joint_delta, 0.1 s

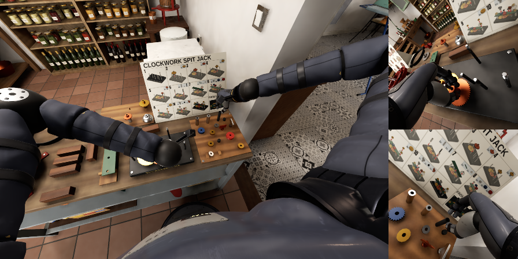R joints -59 126 30 115 43 -33 81, 534 -281 922, 3 1 -100, 99 13 3, 18, tips 15 30 124, 24 64 125, 6 64 125, -10 40 66, -22 39 59. L joints 91 10 -117 124 54 -102 145, 394 49 893, 4 7 -100, -89 -46 -6, 9, tips 15 -35 124, 24 -56 125, 7 -63 126, -10 -43 56, -22 -42 51. Torso joints 709. Base. Camera 119 -21 1410, 55 -16 -82, -28 -96 0

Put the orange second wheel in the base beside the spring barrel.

R501500500500500500500499t500500500i499500500m500500500r500500500l500500500 L500500501500501500500509t500505500i500493500m500495500r500502504l500502504 B500500500
